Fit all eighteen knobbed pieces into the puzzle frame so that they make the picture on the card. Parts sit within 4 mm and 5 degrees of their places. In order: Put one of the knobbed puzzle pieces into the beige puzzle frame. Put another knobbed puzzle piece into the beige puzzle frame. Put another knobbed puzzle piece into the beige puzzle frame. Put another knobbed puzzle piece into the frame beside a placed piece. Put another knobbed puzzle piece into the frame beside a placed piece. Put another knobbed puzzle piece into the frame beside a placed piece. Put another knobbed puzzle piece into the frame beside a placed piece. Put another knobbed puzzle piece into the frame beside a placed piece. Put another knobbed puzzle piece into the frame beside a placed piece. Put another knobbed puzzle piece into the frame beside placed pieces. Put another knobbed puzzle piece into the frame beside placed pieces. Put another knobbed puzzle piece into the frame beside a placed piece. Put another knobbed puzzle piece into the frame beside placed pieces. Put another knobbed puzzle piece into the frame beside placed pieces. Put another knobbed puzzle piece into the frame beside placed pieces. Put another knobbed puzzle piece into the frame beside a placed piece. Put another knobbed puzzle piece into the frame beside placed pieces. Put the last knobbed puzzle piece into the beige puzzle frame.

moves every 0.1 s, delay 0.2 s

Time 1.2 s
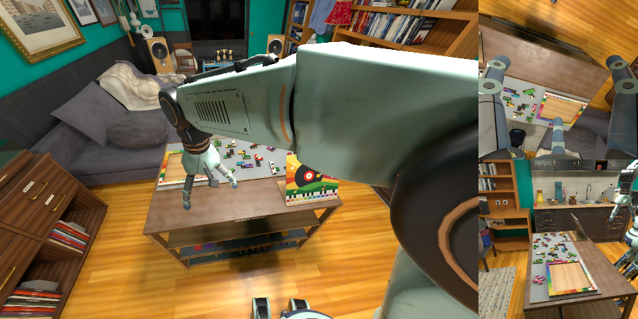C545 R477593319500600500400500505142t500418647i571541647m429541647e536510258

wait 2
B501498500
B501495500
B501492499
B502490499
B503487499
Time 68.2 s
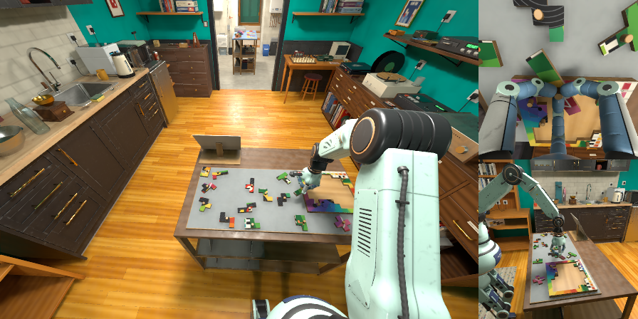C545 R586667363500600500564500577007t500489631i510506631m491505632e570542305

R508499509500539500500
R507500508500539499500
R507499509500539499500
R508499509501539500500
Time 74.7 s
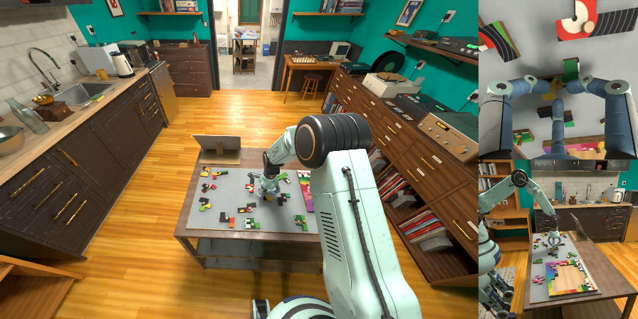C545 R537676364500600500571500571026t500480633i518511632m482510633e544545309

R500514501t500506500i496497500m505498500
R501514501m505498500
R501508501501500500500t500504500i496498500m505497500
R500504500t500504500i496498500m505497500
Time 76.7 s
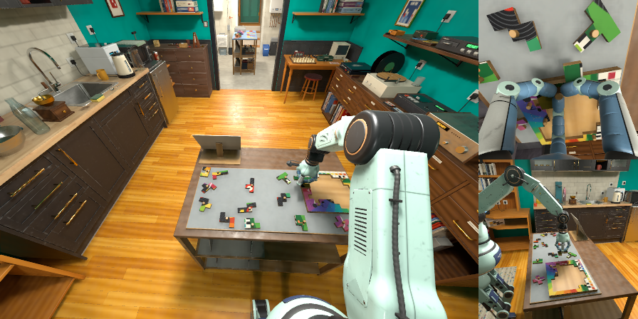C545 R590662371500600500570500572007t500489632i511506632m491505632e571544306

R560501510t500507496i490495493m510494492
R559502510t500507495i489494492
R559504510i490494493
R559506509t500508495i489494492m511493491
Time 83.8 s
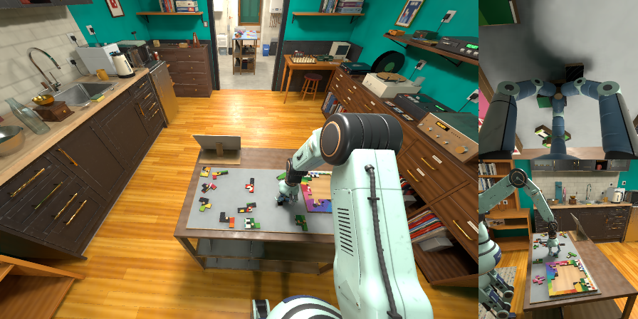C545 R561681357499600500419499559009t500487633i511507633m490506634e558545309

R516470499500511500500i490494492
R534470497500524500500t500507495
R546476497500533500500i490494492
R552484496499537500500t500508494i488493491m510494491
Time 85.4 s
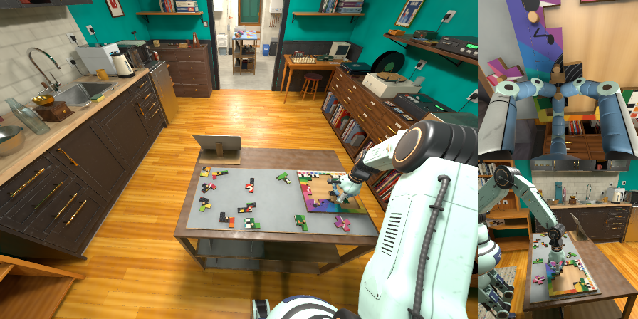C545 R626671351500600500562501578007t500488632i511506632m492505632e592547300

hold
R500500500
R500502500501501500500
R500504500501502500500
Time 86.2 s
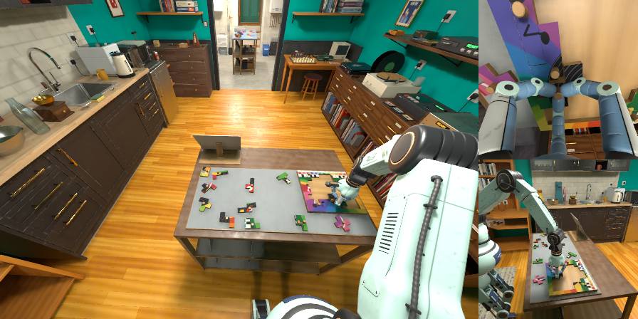C545 R626676351501600501566498575007t500488632i511506632m492505632e593549301

R500505500
R499505499
R499505499
R499504499
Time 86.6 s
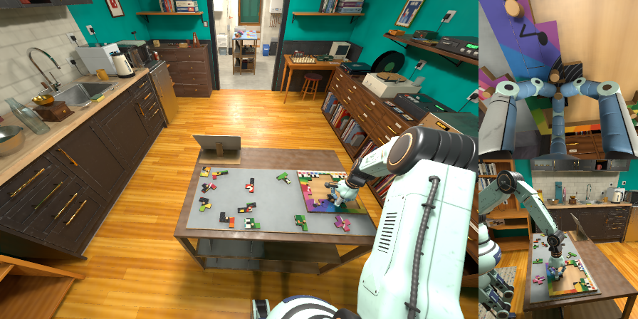C545 R626678351501600501566498575007t500488632i511506632m492505632e593550301

Ri486491488m512492490
R500501500
hold
hold
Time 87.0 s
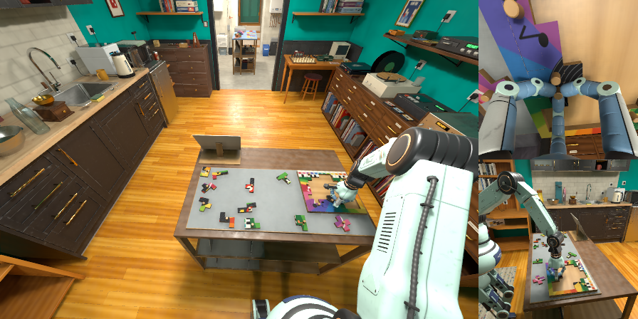C545 R626679351501600501566498575007t500488632i511506632m492505632e593551302

Rt500509494i488492490m510493491
Rt500504498i495496497m505497497
Rt500499500i501500500m499500500
Rt500497500i502501500m498501500
R500500500t500495500i504502500m496502500
Rt500492501i507504500m491505500
hold
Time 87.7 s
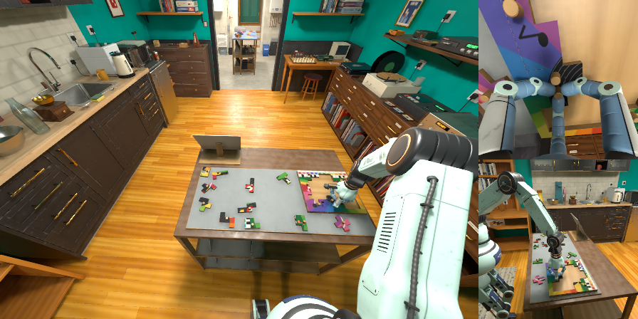C545 R626679351501600501566498575012t500485632i513507632m490506632e593551302

Rt500497501i504503501m494503501
Rt500499500
Rt500499500
R500499500
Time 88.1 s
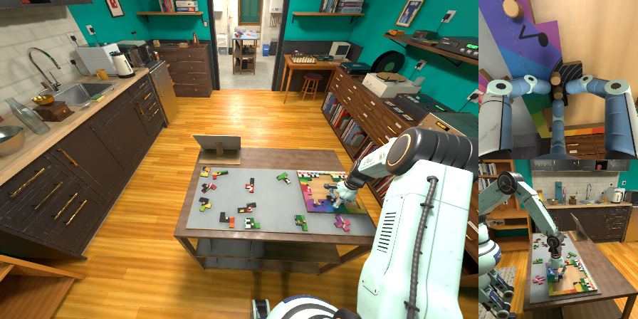C545 R626679351501600501566498575026t500480632i518511633m482510633e593551302

R499490500
R497478498500499500500
R481475489500491500500t500501500
R461480479500482500500
R448488473499477500500
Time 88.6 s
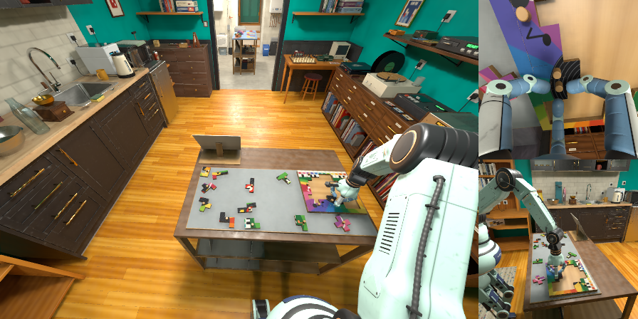C545 R622672349501600502562498578026t500479632i518511633m482510633e590544299

R443493470499474501500
R443499469499474501500
R443503469499474501500
R449506473499477501500
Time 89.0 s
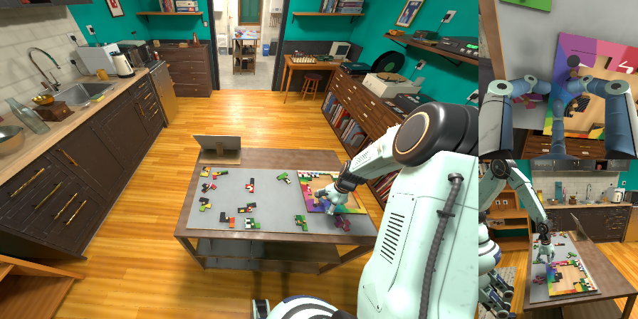C545 R598668337501600502529498596025t500480632i518511633m482510633e578532294

R456509476499479500500
R469514483499485500500
R481516490499491501500
R491512495
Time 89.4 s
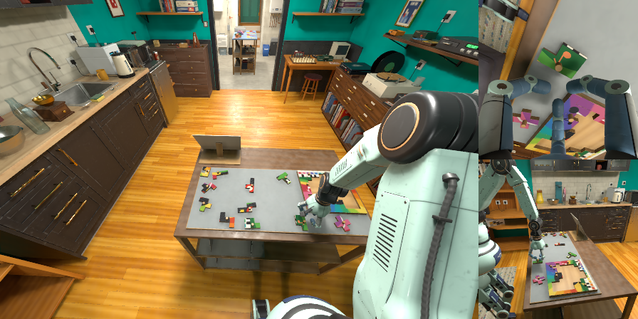C545 R580673327501600501499499600025t500480632i518511633m482510633e569529294

hold
hold
R500507501t500503500i497498500m504498500
R500514502t500505500i496497500m505498500
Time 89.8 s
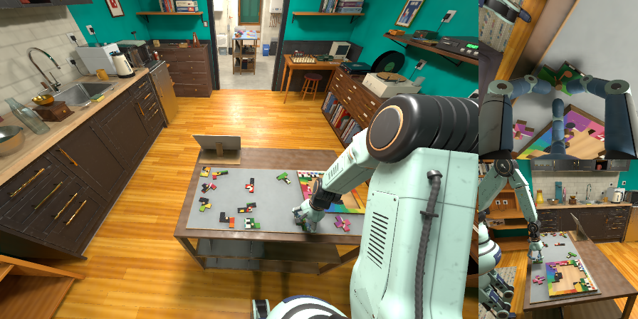C545 R577676325500600500496500600025t500480632i518511633m482510633e568531296

R500514501i496497500m505498500
R500509501t500504500i495497500m505497500
R500504500t500504500i495498500m505497500
Ri495498500m505497500
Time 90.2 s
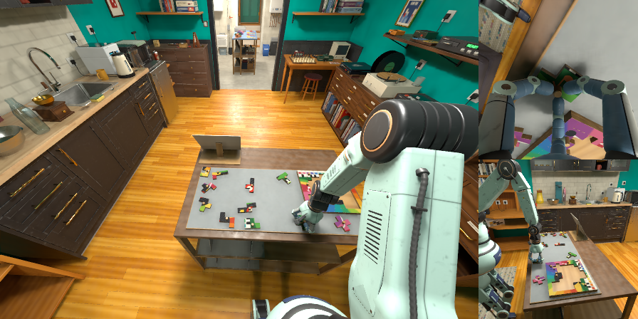C545 R577681326500600500496500600015t500485632i514508633m487508633e569535300

Rt500504500i495497499m505497499
R500498500t500500499i499499499m501499499
R500488500t500504497i494496495m507496495
R502476503500502500500t500508493i488493489m512493489
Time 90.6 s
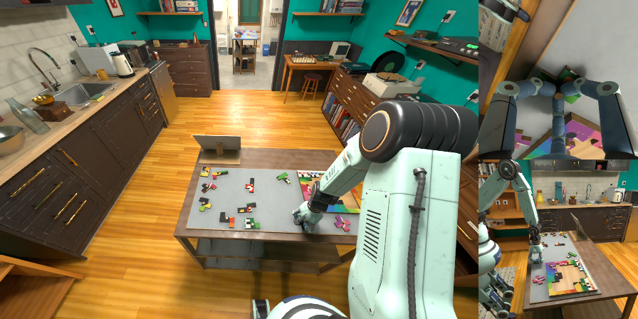C545 R577681326500600500496500600009t500487633i511506634m490506634e569535299

R509471516499513500500t500511492i484491487m516491486
R518471531499525500500i485492488
R524478542500533500500m514492488
R525486545500536500500
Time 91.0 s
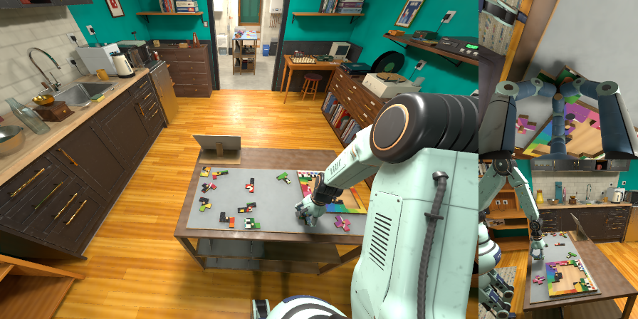C545 R581669333500600500516500599007t500488631i510506632m491505632e569529294

R526492546500538500500
R527495548500538499500
R527498548500538499500
R526500547501538499500
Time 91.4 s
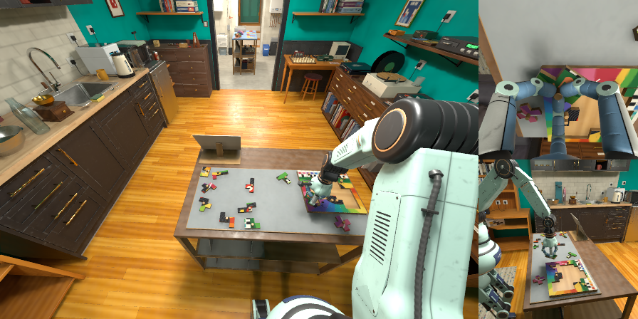C545 R593665353500600499566501575007t500488631i510506632m491505632e574536299

R526502546501537500500
R525505545501536500500
R523509540501532499500
R519514533501527499500
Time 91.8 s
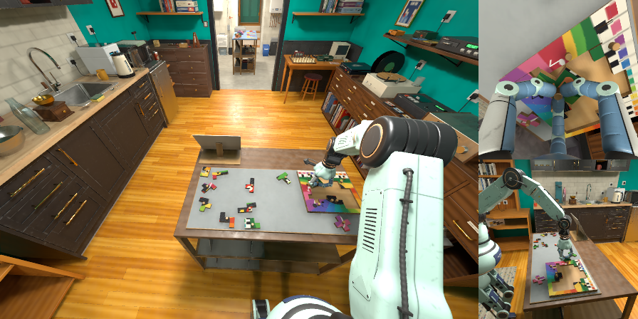C545 R604665372499600499596501529007t500488631i510506632m491505632e579550308

R510519519501516499500
R503520506
R500513501t500509494i488493490m512493490
Rt500507496i490494493m510494493
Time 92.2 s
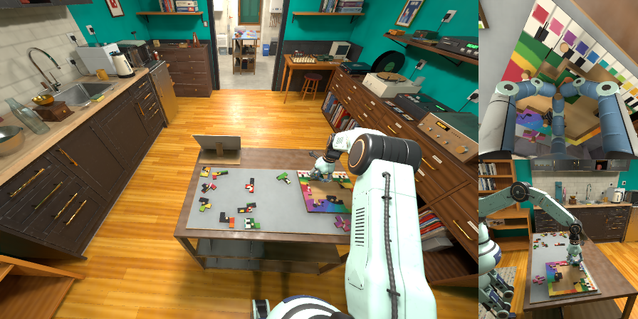C545 R610673381500600499600500503007t500488631i510506632m491505632e583563313

hold
hold
R499502500
R499504500500501499500
R500506499
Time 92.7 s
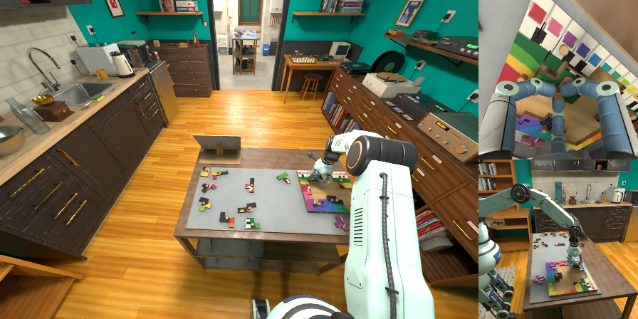C545 R610674381500600500600500503007t500488632i510506632m491505632e583563313

R500506499500501499500
R500506500
R500505500499500499500
R500505500
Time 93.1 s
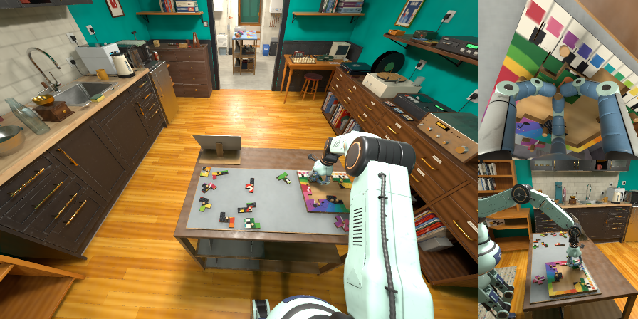C545 R610676381502600500600498502007t500488632i510506632m491505632e582565314

R499505501
R499504501
R500504500
R500503500
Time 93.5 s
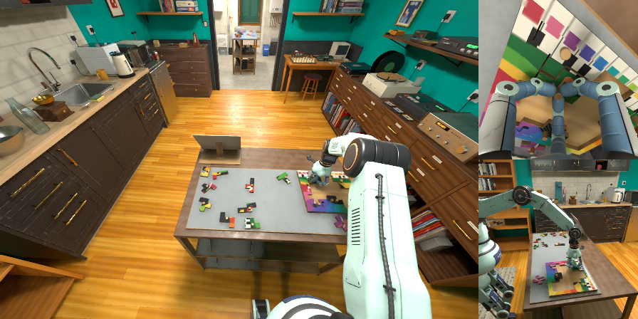C545 R609678381502600499600498502007t500488632i510506632m491505632e582566315

hold
hold
Rt500506496i491495494m508494493
Rt500502499i496498498m504498498
Rt500499500i501500500m499500500
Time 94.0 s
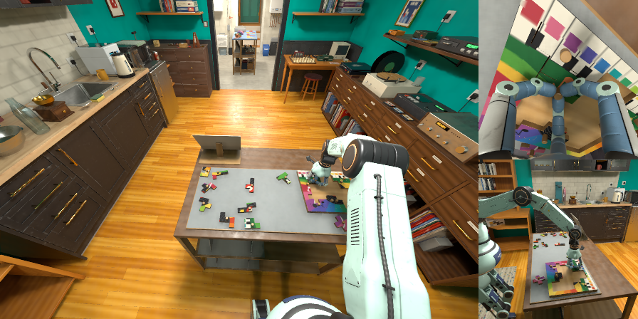C545 R609679381502600499600498502007t500488631i510506632m491505632e582567315

Rt500497500i502501500m498502500
Rt500495500i504502500m496502500
R500501500t500492501i507504500m492505500
Rt500494501i507504500
Ri505503500
Rt500498501i502501500m498501500
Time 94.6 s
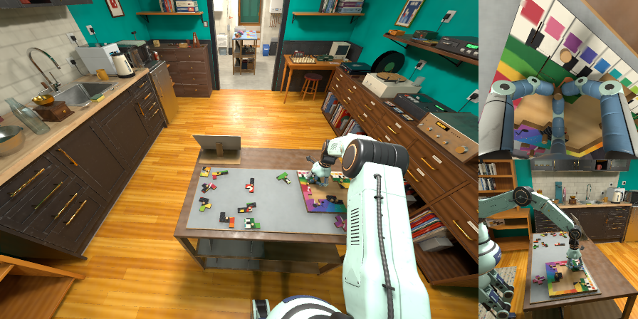C545 R609679381502600499600498502019t500482632i515508632m486508632e582567315

Rt500498501
R500500500
R499491500
R498480500
R482477496500497500500
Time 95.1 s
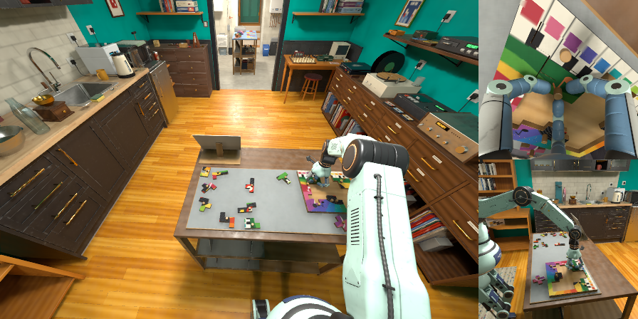C545 R609679381502600499600498502026t500479632i518510632m482510633e582566314

R461482491500493500500t500501500
R446488488500490500500
R442493487500490501500
R442495486500490501500
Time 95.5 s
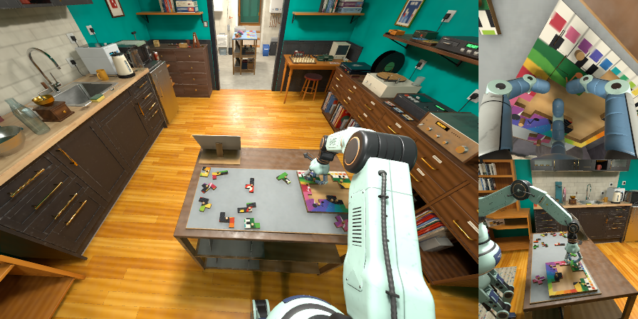C545 R598671379503600500600497509026t500479633i518510632m482510633e574554312

R442496486499490501500
R442497487499490501500
R441498487500490500500
R442498487500490500500
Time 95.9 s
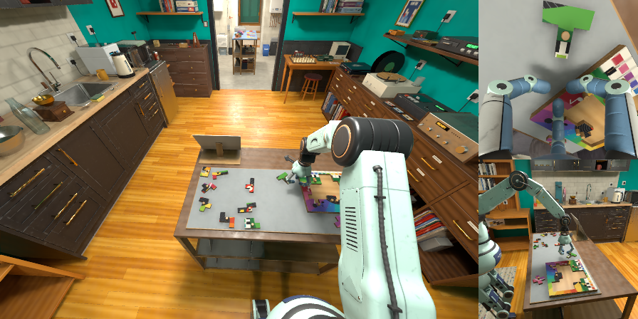C545 R572668374502600500597498524025t500479633i518510632m482510633e561546309

R442498487499489501500
R442499487499489501500
R442500487500490501500
R441500487500490501500
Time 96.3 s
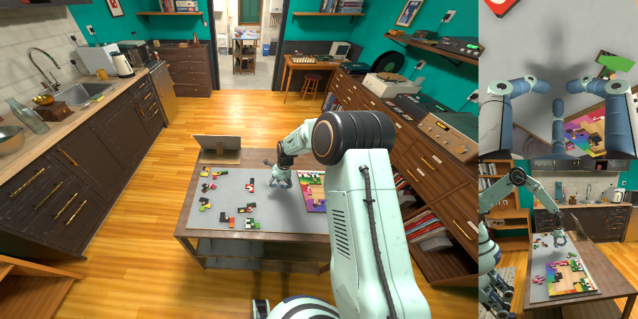C545 R546668368502600500592498540025t500479633i518510632m482510633e547542307

R442500487499490501500
R441501487499490501500
R442501488500490501500
R442501487500489501500
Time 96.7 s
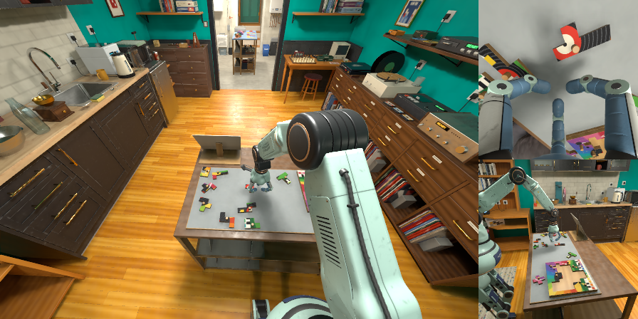C545 R520668363502600500585498553025t500479633i518510632m482510633e534542305

R442502487500489501500
R441503487500490501500
R441504487500490501500
R443505488499490501500
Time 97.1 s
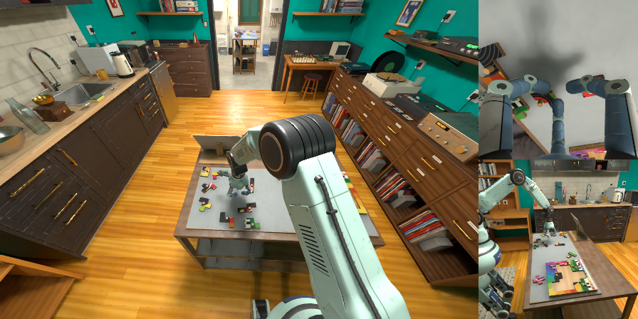C545 R494668358501600501575499566025t500479633i518510632m482510633e520545302

R444505488499490501500
R450507489500491501500
R457508490500492501500
R469510493500494501500
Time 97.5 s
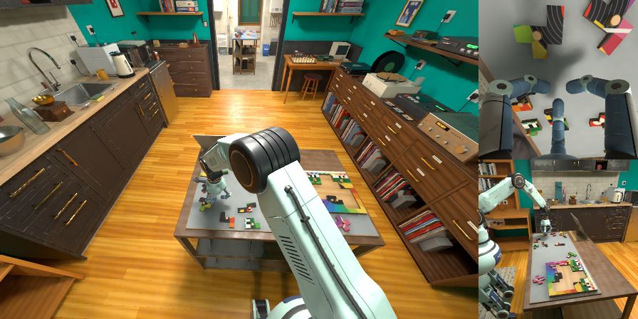C545 R469670353501600500564500577025t500479633i518510632m482510633e507552300

R480512496
R491509499500499501500
R497503500
hold
